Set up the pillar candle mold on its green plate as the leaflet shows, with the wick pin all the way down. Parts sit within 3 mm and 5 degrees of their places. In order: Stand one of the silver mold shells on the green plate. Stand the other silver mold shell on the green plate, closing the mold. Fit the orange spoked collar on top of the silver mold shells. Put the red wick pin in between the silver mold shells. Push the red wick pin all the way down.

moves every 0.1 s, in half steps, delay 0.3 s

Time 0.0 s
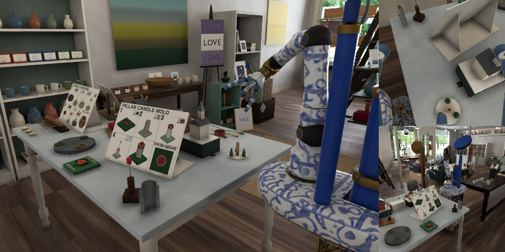C518 R558570562426560470495540591142t500418647i571541647m429541647e616507505

hold
B500498500
B499494500
B499488501
B498482501
B497476501
B496471501
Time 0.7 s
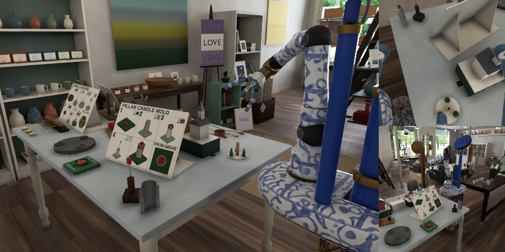C518 R559570563426560470495540591142t500418647i571541647m429541647e617507505

B496465502
B496461502
B495456503
B495452503
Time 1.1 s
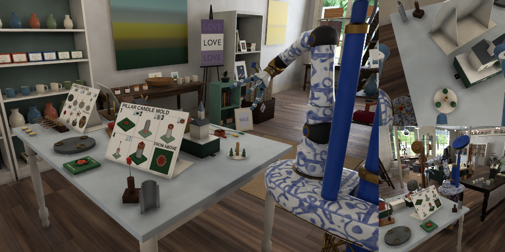C518 R567570569426560469495540591142t500418647i571541647m429541647e624507511

B494449503
B494447502
B494445503
B494444503
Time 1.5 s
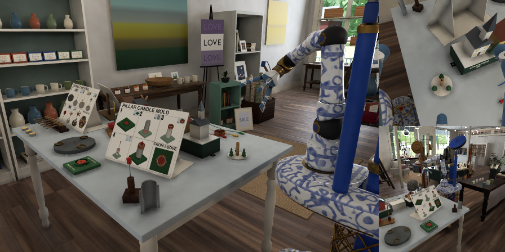C518 R582570580426560469494540591142t500418647i571541647m429541647e638507522

B494443503
B494444503
B494446503
B494447503
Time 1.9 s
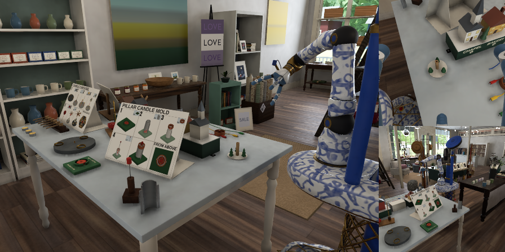C518 R599570593426560468493540591142t500418647i571541647m429541647e656507536

B494450502
B495453502
B495457502
B496462502
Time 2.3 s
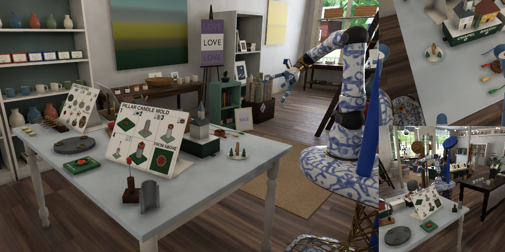C518 R617570607427560468492540591142t500418647i571541647m429541647e674507550

B496466502
B497471502
B497477501
B498483501
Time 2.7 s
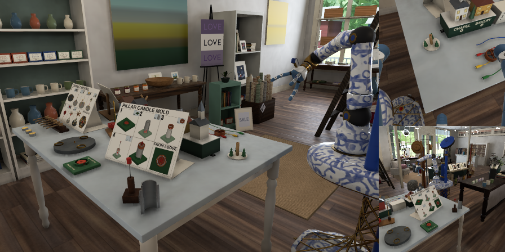C518 R630570617427560467492540591142t500418647i571541647m429541647e689507561

B499488501
hold
B500497503
B500496508
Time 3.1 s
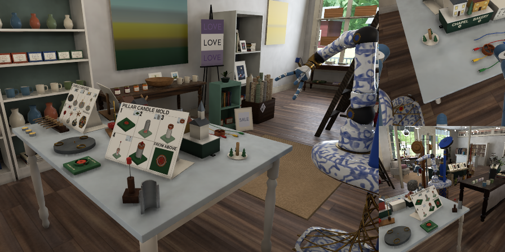C518 R637570623427560467491540591142t500418647i571541647m429541647e697507567

B500491515
B500487522
B500483529
B501480535
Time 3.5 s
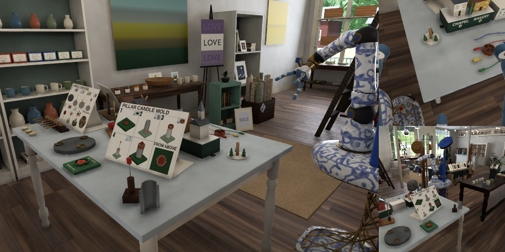C518 R637570623428560466490540591142t500418647i571541647m429541647e698507569

B501476542
B501472548
B501469553
B502466558
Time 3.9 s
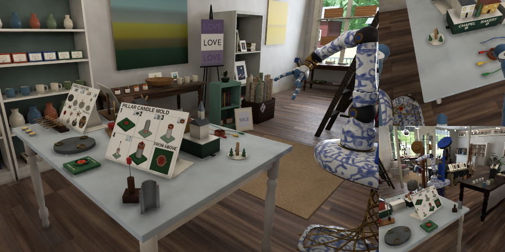C518 R636570622431560459482540590142t500418647i571541647m429541647e701507573

B502462563
B502459568
B503458572
B504455577
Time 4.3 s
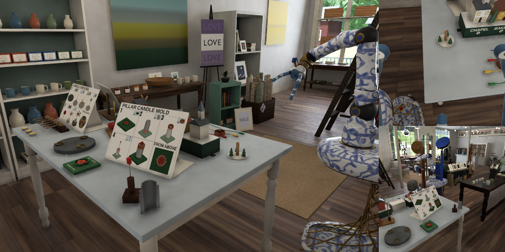C518 R633570619438560449468540586142t500418647i571541647m429541647e705507581

B503453579
B503451583
B504450586
B505449587
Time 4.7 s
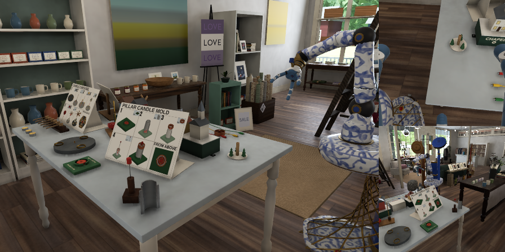C518 R631570615451560437450540577142t500418647i571541647m429541647e709507593

B504448587
B504449587
B504449588
B504448588
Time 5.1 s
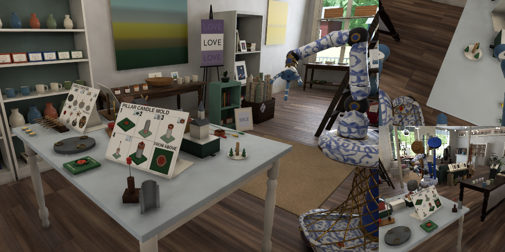C518 R629570610468560427433540562142t500418647i571541647m429541647e710507608

B504449586
B504450584
B504451584
B503453581
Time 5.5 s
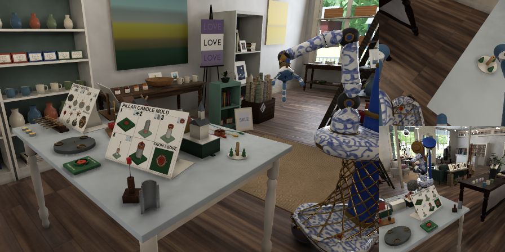C518 R629570605487560421419540543142t500418647i571541647m429541647e708507623

B503455577
B503456574
B503459568
B502461566
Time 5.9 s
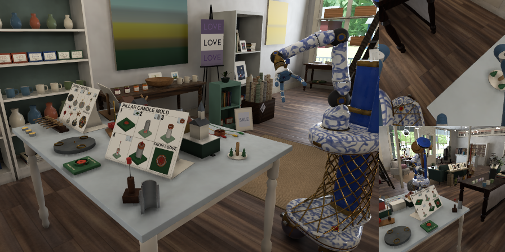C518 R630570599507560420411540523142t500418647i571541647m429541647e702507636

B502466559
B502468554
B501471549
B501475543
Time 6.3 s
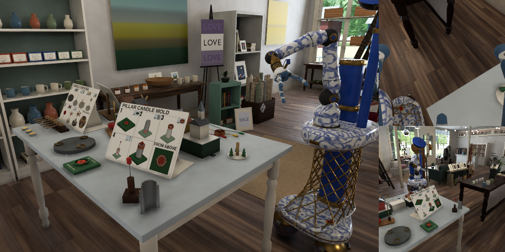C518 R631570596523560423409540504142t500418647i571541647m429541647e695507646

B501478537
B501482531
B500486524
B500490517
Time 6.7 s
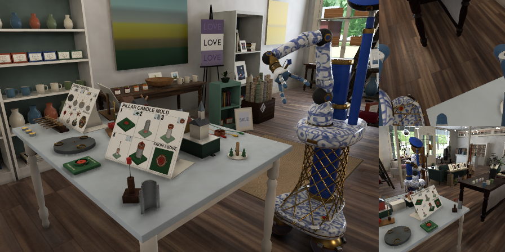C518 R633570593533560427409540492142t500418647i571541647m429541647e688507652

B500494510
B500497504
B500495500
B500488499
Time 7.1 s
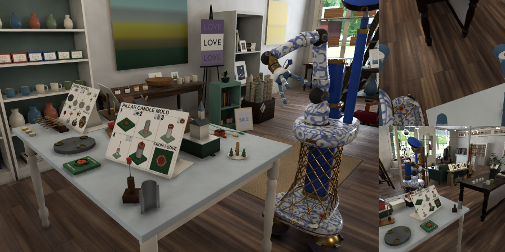C518 R633570592537560429410540486142t500418647i571541647m429541647e685507655

B501479500
B502472500
B502463504
B501455504
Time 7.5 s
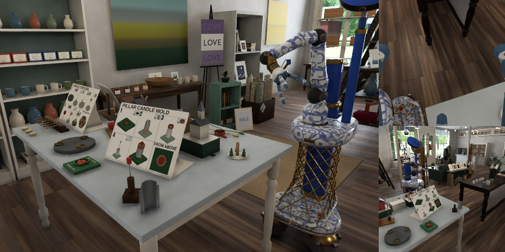C518 R631570594537560429409540486142t500418647i571541647m429541647e683507657

B501449503
B502446500
B502446498
B502444498
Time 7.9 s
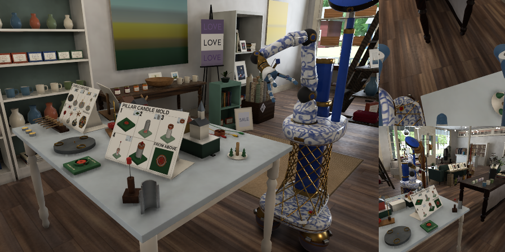C518 R619569603538560429409540485142t500418647i571541647m429541647e674507666

B502442498
B502442499
B504442500
B505442500
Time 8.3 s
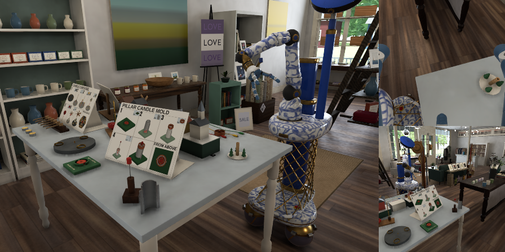C518 R600569619538560429410540485142t500418647i571541647m429541647e654507680

B505445500
B504449501
B503454501
B503461500
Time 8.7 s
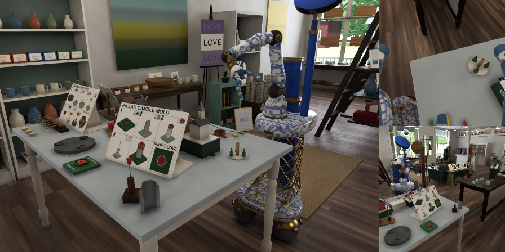C518 R580570633538560429410540485142t500418647i571541647m429541647e634507695

B502467500
B501475500
B501483501
B501491500
